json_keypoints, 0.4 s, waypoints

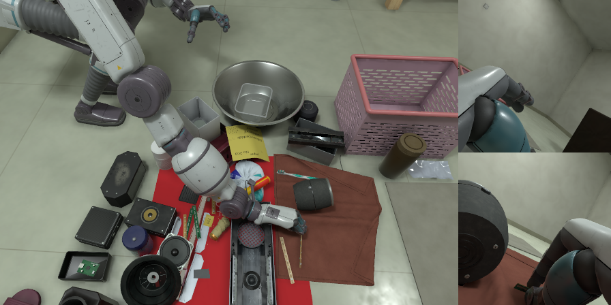R 855 -584 24, 64 -14 -76, 70 -31 64, 0, tips 21 50 152, 25 67 155, 8 55 79. L 488 54 348, 13 -98 -16, -91 -5 -40, 119, tips 21 13 152, 30 -130 154, 6 -130 154. Camera 631 -953 992, -3 57 -82, 100 6 0
{"right": {"points": [778.6, -567.7, 115.6, 847.9, -581.1, 18.0, 861.9, -587.4, 30.9], "thumb": [21.5, 49.7, 152.4], "index": [24.7, 67.2, 154.8], "middle": [8.4, 55.2, 78.8]}, "left": {"points": [472.4, 171.6, 368.0, 424.4, 50.5, 320.3, 551.4, 57.9, 376.3], "thumb": [21.4, 13.5, 151.9], "index": [29.9, -129.6, 153.6], "middle": [5.8, -130.1, 154.5]}}

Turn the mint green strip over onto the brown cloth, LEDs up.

{"right": {"points": [775.7, -568.0, 118.6, 844.3, -581.0, 20.3, 859.8, -588.0, 34.6], "thumb": [21.3, 39.9, 152.7], "index": [23.7, 76.0, 154.6], "middle": [8.4, 52.1, 89.6]}, "left": {"points": [472.5, 171.8, 367.9, 424.6, 50.7, 320.3, 551.6, 58.2, 376.3]}}
